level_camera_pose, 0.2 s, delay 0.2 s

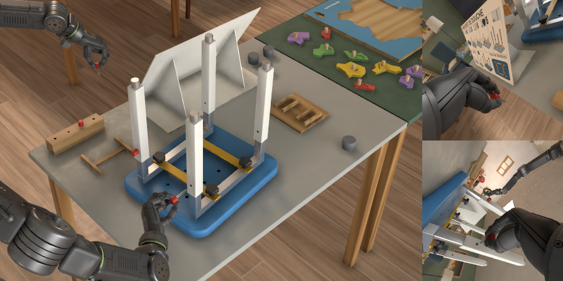R -83 1056 982, 65 1 76, -73 -26 63, 6, tips 12 27 104, 20 43 106, 6 50 105, -8 36 47, -18 35 43. L -336 1041 1536, 1 100 0, -94 1 -35, 8, tips 13 -27 104, 20 -46 105, 5 -49 105, -9 -36 47, -18 -35 43. Base. Camera 1203, 1 66 75, 100 -1 0
R479764495565501576427474563006t500500500i500500500m500500500r500500500l500500500 L416760634501600500406501465008t500500500i500500500m500500500r500500500l500500500 B500500500

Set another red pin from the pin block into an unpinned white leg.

R480764497565501576427474563000t503515495i498494498m499491495l501499501 L416760634501600500406501465000t500491497i499502499m500506497r500501500
